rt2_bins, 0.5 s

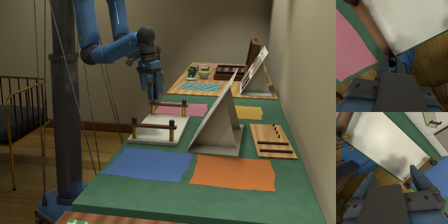R 422 -328 992, 9 10 -99, 76 -65 0, 94. L 375 -99 903, 3 -2 -100, -63 -78 0, 21. Base. Camera 803 -1951 1338, -18 95 -26, 98 19 2

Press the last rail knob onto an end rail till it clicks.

0 128 128 128 128 128 128 0 128 128 123 128 128 128 254 128 128 128
